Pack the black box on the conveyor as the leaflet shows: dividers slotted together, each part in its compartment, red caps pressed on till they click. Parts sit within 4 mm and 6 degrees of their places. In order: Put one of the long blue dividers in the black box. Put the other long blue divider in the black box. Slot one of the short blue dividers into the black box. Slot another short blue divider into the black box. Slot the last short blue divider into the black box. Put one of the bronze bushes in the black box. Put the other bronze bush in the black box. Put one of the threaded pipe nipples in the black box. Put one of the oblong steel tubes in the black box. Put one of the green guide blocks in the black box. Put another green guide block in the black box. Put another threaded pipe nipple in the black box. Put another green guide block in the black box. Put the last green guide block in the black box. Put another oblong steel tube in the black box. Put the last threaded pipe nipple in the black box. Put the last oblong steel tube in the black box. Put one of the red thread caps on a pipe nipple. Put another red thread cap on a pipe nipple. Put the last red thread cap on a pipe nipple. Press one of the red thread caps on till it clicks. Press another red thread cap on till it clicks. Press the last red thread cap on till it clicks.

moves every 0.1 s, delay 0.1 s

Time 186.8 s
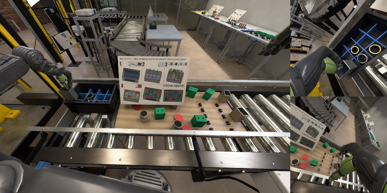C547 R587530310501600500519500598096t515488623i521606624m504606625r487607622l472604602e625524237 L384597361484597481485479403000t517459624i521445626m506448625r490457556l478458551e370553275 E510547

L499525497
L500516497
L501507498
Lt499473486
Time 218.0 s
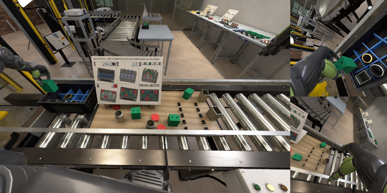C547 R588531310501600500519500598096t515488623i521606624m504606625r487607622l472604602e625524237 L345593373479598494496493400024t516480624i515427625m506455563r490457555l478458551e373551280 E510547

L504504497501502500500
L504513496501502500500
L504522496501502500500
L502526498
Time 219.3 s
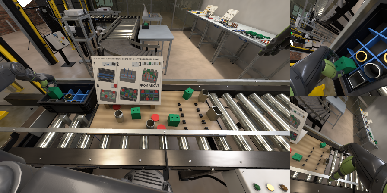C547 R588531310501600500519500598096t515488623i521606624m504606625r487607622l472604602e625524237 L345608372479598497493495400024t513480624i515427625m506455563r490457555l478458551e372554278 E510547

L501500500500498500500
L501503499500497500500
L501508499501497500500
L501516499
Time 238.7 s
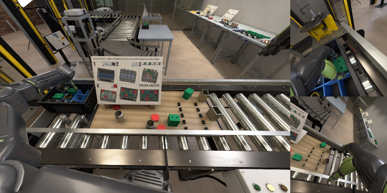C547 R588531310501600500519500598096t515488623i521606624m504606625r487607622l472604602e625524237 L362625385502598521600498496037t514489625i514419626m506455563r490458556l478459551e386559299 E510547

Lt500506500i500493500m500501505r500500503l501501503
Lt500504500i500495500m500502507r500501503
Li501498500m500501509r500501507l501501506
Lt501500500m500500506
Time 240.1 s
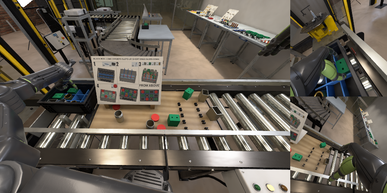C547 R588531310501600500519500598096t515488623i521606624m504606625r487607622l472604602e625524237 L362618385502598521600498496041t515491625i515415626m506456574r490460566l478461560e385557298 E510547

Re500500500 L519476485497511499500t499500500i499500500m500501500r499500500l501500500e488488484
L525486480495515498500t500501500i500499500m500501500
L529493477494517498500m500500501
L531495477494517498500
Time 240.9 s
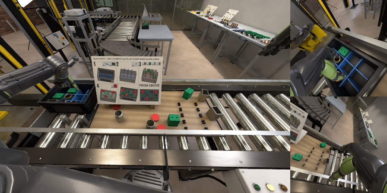C547 R588531310501600500519500598096t515488623i521606624m504606625r487607622l472604602e625524237 L383605370511599506590493457040t515491625i515416626m506456575r490460566l479461559e374552283 E510547

L531495477495517499500
L531495477494518500500
L532495477494518500500
L532495477494517501500
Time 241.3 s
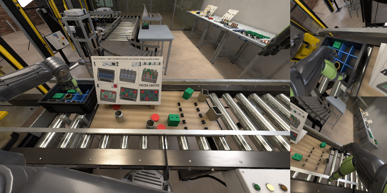C547 R588531310500600500519500598096t515488623i521606624m504606625r487607622l472604602e625524237 L396604359511599495576488436040t515491625i515416626m506456575r490460566l479461560e372552278 E510547

L531495477494517502500
L532495477494518502500
L532495477495518501500
L532495477495517501500e502496502
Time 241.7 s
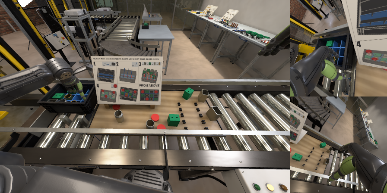C547 R588531310500600500519500598096t515488623i521606624m504606625r487607622l472604602e624524237 L409602349505599484557484419040t515491625i515416626m506456575r490460566l479461560e371552277 E510547

L532495477495517502500e503494505
L531495477495517502500
L528496479495516502500
L521496484496512501500
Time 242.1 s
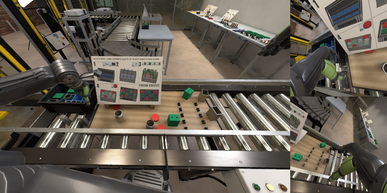C547 R588531310500600500519500598096t515488623i521606624m504606625r487607622l472604602e624524237 L422600339497597477535479409040t515491625i515416626m506456575r490460566l479461560e372550279 E510547

L514497489497507501500
L507498494498503500500
hold
hold
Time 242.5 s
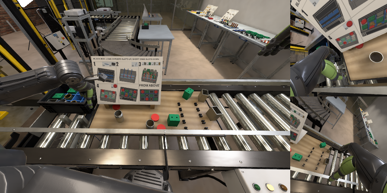C547 R588531310500600500519500598096t515488623i521606624m504606625r487607622l472604602e624524237 L428599334493596473524476406040t515491625i515416626m506456575r490460566l479461560e373550281 E510547

hold
hold
L500500499
L499500500
hold
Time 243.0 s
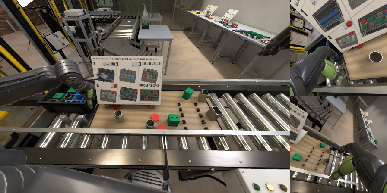C547 R588531310500600500519500598096t515488623i521606624m504606625r487607622l472604602e624524237 L428600334493596473524475406040t515491625i515416626m506456575r490460566l479461560e373550281 E510547

L500499499
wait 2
B499503500
B498513500
B496527500
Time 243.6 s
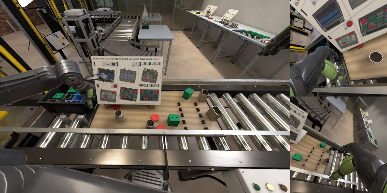C547 R588531310500600500519500598096t515488623i521606624m504606625r487607622l472604602e624524237 L428599334493596473524475406040t515491625i515416626m506456575r490460566l479461560e373550281 E510547

B495540500
B493549500
B493552500
B493550500
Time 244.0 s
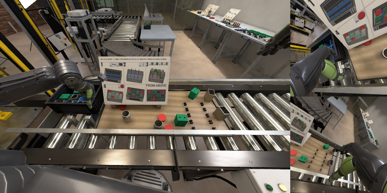C547 R586531310500600500519500598096t515488623i521606624m504606625r487607622l472604602e622523238 L427599334493596473524476406040t515491625i515416626m506456575r490460566l479461560e371550281 E510547

B494543500
B495531500
B497518500
hold
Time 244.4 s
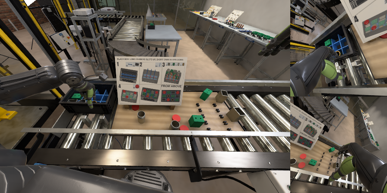C547 R588530310501600500519500598096t515488623i521606624m504606625r487607622l472604602e626524237 L429600334494596473524475406040t515491625i515416626m506456575r490460566l479461560e374550282 E510547

hold
hold
hold
hold
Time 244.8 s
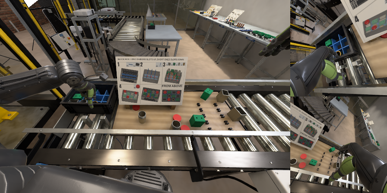C547 R588531310500600500519500598096t515488623i521606624m504606625r487607622l472604602e624524237 L429599334493596473524476406040t515491625i515416626m506456575r490460566l479461560e373549282 E510547

hold
hold
hold
hold
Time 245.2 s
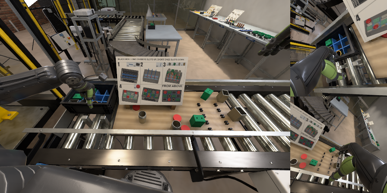C547 R588531310501600500519500598096t515488623i521606624m504606625r487607622l472604602e625524237 L428600334493596473524475406040t515491625i515416626m506456575r490460566l479461560e374550281 E510547

hold
L506500498501503501500
L512502498501506501500
L522504497502510502500
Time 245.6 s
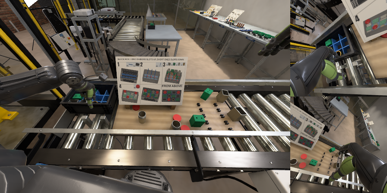C547 R588531310500600500519500598096t515488623i521606624m504606625r487607622l472604602e624524237 L429600334492596474523476406040t515491625i515416626m506456575r490460566l479461560e373550282 E510547

L531506496504514504500
L537507495504518505500
L538508495504518505500
L538508495504518504500
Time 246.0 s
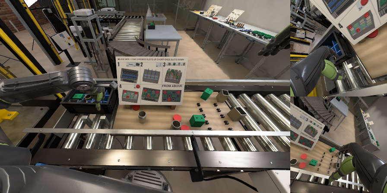C547 R588531310501600500519500598096t515488623i521606624m504606625r487607622l472604602e625524237 L439602333484597479508480402040t515491625i515416626m506456575r490460566l479461560e379549290 E510547

L539508495505519504500e523498528
L538508495505519504500e524498527
L538507495505518504500e526500527
L537508494505518503500e526503524
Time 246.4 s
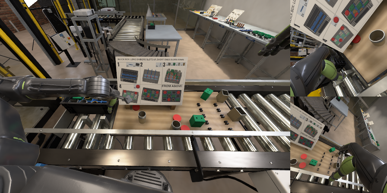C547 R588531310500600500519500598096t515488623i521606624m504606625r487607622l472604602e624524237 L457606332473596493479487403040t515491625i515416626m506456575r490460566l479461560e388549302 E510547

L537508495506518502500
L536508495506519502500
L537507495506519502500
L536508495506518501500
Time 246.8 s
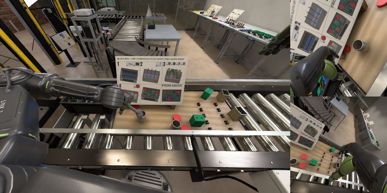C547 R588530310500600500519500598096t515488623i521606624m504606625r487607622l472604602e624523237 L470609331469595507457492410040t515491625i515416626m506456575r490460566l479461560e400550312 E510547

L536509495506518501500e527505516
L533510495506517501500e526503514
L529509495505516501500e523505510
L521509496504512501500
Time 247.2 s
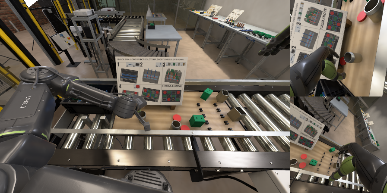C547 R587531310500600500519500598096t515488623i521606624m504606625r487607622l472604602e624524237 L488614329471592525432499426040t515491625i515416626m506456575r490460566l479461560e412553318 E510547

L512506498503507500500
L505503499
hold
R498499499
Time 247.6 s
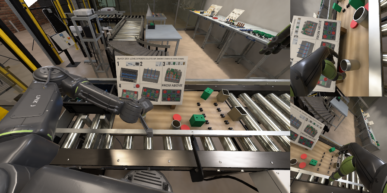C547 R587530310500600500519500598096t515488623i521606624m504606625r487607622l472604602e624523237 L495616329474591532424501435040t515491625i515416626m506456575r490460566l479461560e417554320 E510547

L498499499500500500500
hold
L498503499499500500500
L498508499
L498513499499500501500
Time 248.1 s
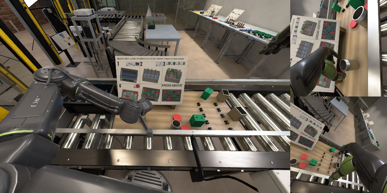C547 R587530310500600500519500598096t515488623i521606624m504606625r487607622l472604602e624523237 L495617329474591532424500435040t515491625i515416626m506456575r490460566l479461560e417555320 E510547

L498514499
L498511499
L499506499
L499502499
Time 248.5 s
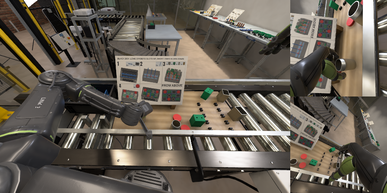C547 R587530310500600500519500598096t515488623i521606624m504606625r487607622l472604602e624523237 L494623328473591531424499435040t515491625i515416626m506456575r490460566l479461560e417558320 E510547

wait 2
Lt500496500i500504500
hold
Lt500496500i500504500
Lt500496500i500505500
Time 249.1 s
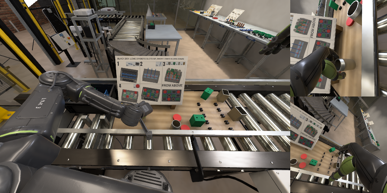C547 R587530310500600500519500598096t515488623i521606624m504606625r487607622l472604602e624523237 L494623328473591531424499435036t515488625i515419626m506456575r490460566l479461560e418559320 E510547

Li500505500
Lt500496500i500505500
Lt500496500i500502500
Lt500496500i499500500
Lt500496500
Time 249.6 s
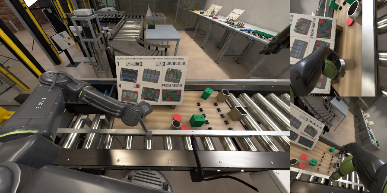C547 R587530310500600500519500598096t515488623i521606624m504606625r487607622l472604602e624523237 L494623328473591531424499435029t515483625i515424626m506456575r490460566l479461560e417559320 E510547

Lt500496499i500506499m500500499
Lt500490498i501514497m500500497r500500497l500500498
Lt501483497i503521496
Lt501482497m500500497l500500497
Lt501481496i502519496m500500497r500500497
Lm500500497l501499498
Lm500500497r499500497l501499498
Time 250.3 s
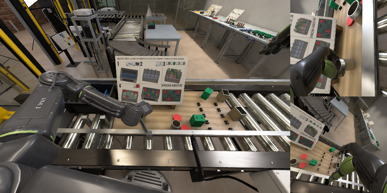C547 R587530310500600500519500598096t515488623i521606624m504606625r487607622l472604602e624523237 L494623328473591531424499435026t515482624i515426625m506456570r491460562l479461556e417559320 E510547

Lm500500497r499500497l501499498
hold
Lm500500497r500499497l500500498
hold
L498499499m500500497r500499498l500500498
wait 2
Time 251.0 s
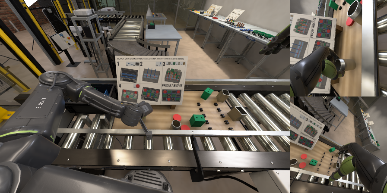C547 R587530310500600500519500598096t515488623i521606624m504606625r487607622l472604602e624523237 L494623328473591531424499435026t515481624i515426625m506456565r490459558l479459553e417559320 E510547

Lm500499499r500499499l500499499
hold
L498498499
L498496499i503519496r499499499
L499488500
L500477500e500485500
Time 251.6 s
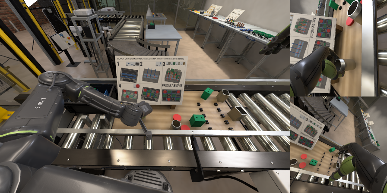C547 R587530310500600500519500598096t515488623i521606624m504606625r487607622l472604602e624523237 L494623328473591531424499435026t515481624i515426625m506455563r490458556l478458551e417559320 E510547

L499465500e498476500
L499453500e496470498
L493452502499499500500e490470494
L483457507498499501500e479471488
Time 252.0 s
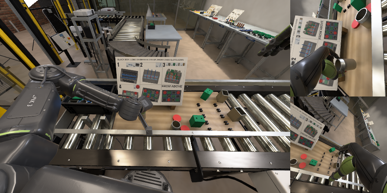C547 R587531310500600500519500598096t515488623i521606624m504606625r487607622l472604602e624524237 L494610329473591531424499435026t515481624i516426625m506455563r489457556l478458551e416551320 E510547

L471467514498498502500
L460478520497498503500
L454483525496498504500
L452485526496497504500
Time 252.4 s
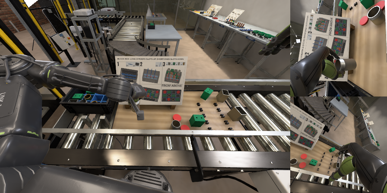C547 R587530310500600500519500598096t515488623i521606624m504606625r487607622l472604602e624523237 L483596334470591528425495434026t515481624i516426625m506455563r489457556l478458551e403542313 E510547

L453485525497497504500
L453486524497498504500e474497475
L453486524497498505500
L453485525497497505500
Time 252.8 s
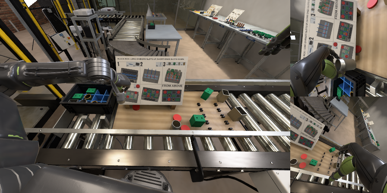C547 R587530310500600500519500598096t515488623i521606624m504606625r487607622l472604602e624523237 L465591344464591522428488432026t515481624i516426625m506455563r489457556l478458551e389541301 E510547

L452487525497498504500
L452488524497498503500
L452492522499499502500
L451497521501501500500
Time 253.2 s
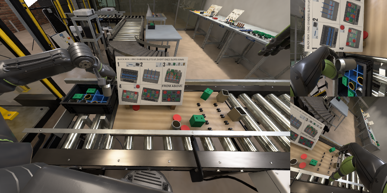C547 R587531310500600500519500598096t515488623i521606624m504606625r487607622l472604602e624524237 L442586357458589516431480430026t515481624i516426625m506455563r489457556l478458551e381542293 E510547

L449502520502502498500
L448504519503502497500
L449505518504502496500
L449506519505503496500
